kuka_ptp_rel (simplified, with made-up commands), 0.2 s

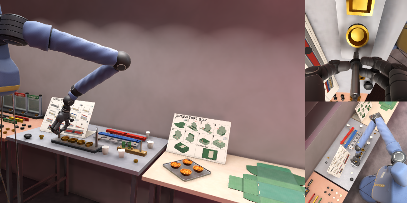R joints 75 55 -121 123 -36 -22 -29, 487 -195 869, 5 34 -94, -99 16 0, 21, tips 0 -24 158, 15 19 160, -15 18 159. Torso joints 929. Base. Camera -901 -1171 1419, 96 20 -17, 22 -97 7

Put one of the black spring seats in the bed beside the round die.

PTP_REL {A1 -2.09, A2 1.16, A3 0.21, A4 -1.31, A5 4.14, A6 1.48, A7 -3.59}
GRIP(5.8)
SET_thumb({thumb_x 0.0, thumb_y 0.1, thumb_z 1.0})
